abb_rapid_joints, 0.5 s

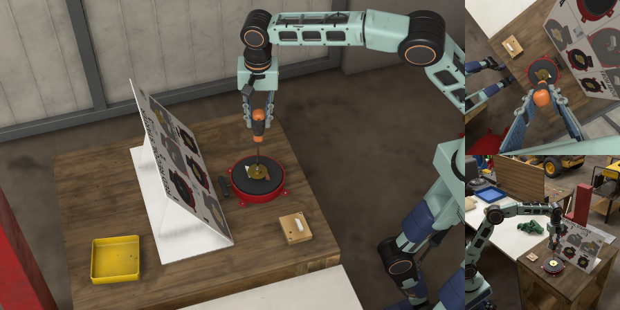R joints 9 34 -22 68 13 80 78, 560 -217 243, 0 0 -100, 95 -31 0, 32. Torso joints 394. Base. Camera 886 922 1434, -14 -65 -75, -97 26 -4
MoveAbsJ [9.1,33.9,-22.2,68.2,12.5,80.2,77.8], vmax, fine, tool0;
g_MoveTo 31.8;
Set_torso [394.0];
Set_base [0.0,0.0,0.0];

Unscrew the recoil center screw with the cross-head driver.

MoveAbsJ [0.8,36.0,-35.4,68.4,19.9,81.6,140.2], vmax, fine, tool0;
g_MoveTo 22.3;
Set_base [-0.2,-0.1,0.0];
